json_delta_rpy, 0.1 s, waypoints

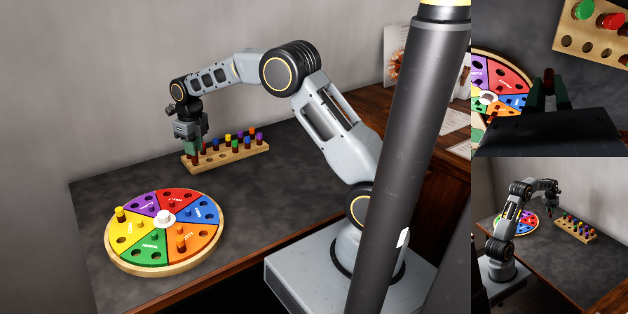R 572 186 116, 0 0 -100, 43 -90 0, 19. Base. Camera -251 493 621, 74 -41 -53, -50 -87 -3

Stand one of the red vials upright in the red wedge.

{"arm": {"position": {"x": -20.9, "y": 45.7, "z": -0.1}, "rotation": {"roll": -0.1, "pitch": -0.1, "yaw": 0.3}, "grip": 0.00}, "base": {"forward": 0.2, "left": 0.0, "turn_left": 0.0}}
